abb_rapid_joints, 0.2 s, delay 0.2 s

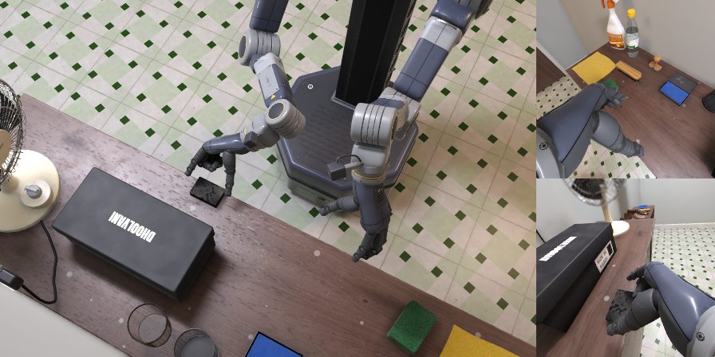R joints -7 42 -32 73 -35 -98 131, 638 -132 852, 71 -1 -71, 0 -100 1, 63, tips 15 -6 124, 15 100 125, 7 44 74, -10 40 67, -22 39 61. L joints -6 69 2 69 -20 -106 69, 669 200 1015, 33 -35 -88, -42 -89 19, 90, tips 15 6 124, 21 -99 126, 4 -99 126, -12 -100 122, -28 -99 105. Torso joints 485. Camera 1041 245 2043, -36 -20 -91, -47 88 -1
T_ROB_R: MoveAbsJ [-6.8,42.2,-31.8,73.1,-34.6,-97.7,130.6], vmax, fine, tool0;
T_ROB_R: g_MoveTo 63.2;
T_ROB_R: Set_thumb [15.1,-6.4,124.4];
T_ROB_R: Set_index [14.9,99.6,125.4];
T_ROB_R: Set_middle [6.5,43.9,74.4];
T_ROB_R: Set_ring [-10.2,40.0,66.5];
T_ROB_R: Set_little [-21.7,38.8,60.6];
T_ROB_L: MoveAbsJ [-5.6,68.7,2.1,69.3,-19.8,-105.6,69.2], vmax, fine, tool0;
T_ROB_L: g_MoveTo 89.8;
T_ROB_L: Set_thumb [15.1,5.8,124.2];
T_ROB_L: Set_index [20.6,-99.3,125.7];
T_ROB_L: Set_middle [3.9,-98.8,125.6];
T_ROB_L: Set_ring [-12.5,-100.1,121.6];
T_ROB_L: Set_little [-28.0,-99.4,105.0];
Set_torso [485.1];

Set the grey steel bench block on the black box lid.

T_ROB_R: MoveAbsJ [-7.3,40.7,-31.6,68.5,-35.1,-93.3,134.2], vmax, fine, tool0;
T_ROB_R: g_MoveTo 16.7;
T_ROB_R: Set_thumb [16.1,31.3,125.2];
T_ROB_R: Set_index [17.0,61.4,126.1];
T_ROB_R: Set_middle [6.3,43.7,70.9];
T_ROB_R: Set_ring [-10.1,40.0,62.9];
T_ROB_R: Set_little [-20.7,38.8,57.1];
T_ROB_L: MoveAbsJ [-5.6,68.7,2.1,69.1,-19.8,-105.5,69.2], vmax, fine, tool0;
T_ROB_L: Set_thumb [15.2,5.3,124.1];
T_ROB_L: Set_index [20.3,-99.4,126.0];
T_ROB_L: Set_middle [4.0,-99.0,125.6];
T_ROB_L: Set_ring [-12.5,-99.9,121.6];
T_ROB_L: Set_little [-28.1,-99.5,105.3];
